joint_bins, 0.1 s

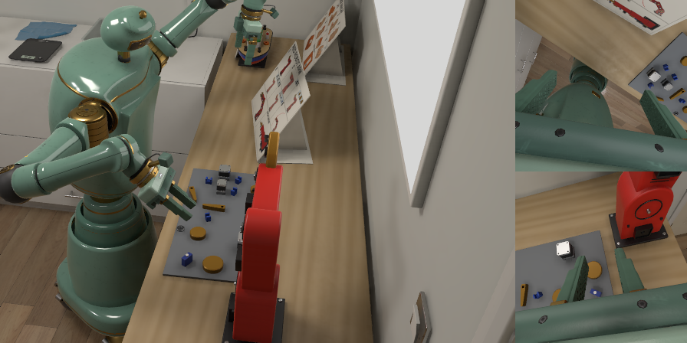R joints 102 101 -63 112 -108 79 -16, 475 -510 241, 75 7 -66, 11 -99 2, 36. L joints 149 32 -102 83 -103 146 -154, 440 176 342, -14 -2 -99, 48 -88 -5, 110. Torso joints 243. Base. Camera 807 -1513 1128, -14 80 -59, 97 21 6

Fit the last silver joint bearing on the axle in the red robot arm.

123 126 131 140 121 143 135 83 128 128 128 128 128 128 128 255 128 128 128 128
